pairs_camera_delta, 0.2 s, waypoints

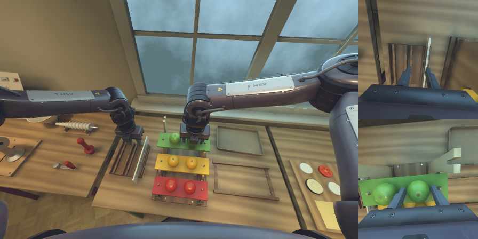R 60 94 624, 2 49 87, 99 8 -7, 64. L -218 115 692, 0 64 77, 99 10 -8, 36. Base. Head 0 50. Camera 726, 0 -64 -77

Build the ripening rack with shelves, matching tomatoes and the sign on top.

R: position x=+0 y=-8 z=-10 | L: position x=+11 y=+6 z=+5 | base forward=+0 left=+0 turn_left=+0.0 | head pan=+0.1 tilt=+0.0
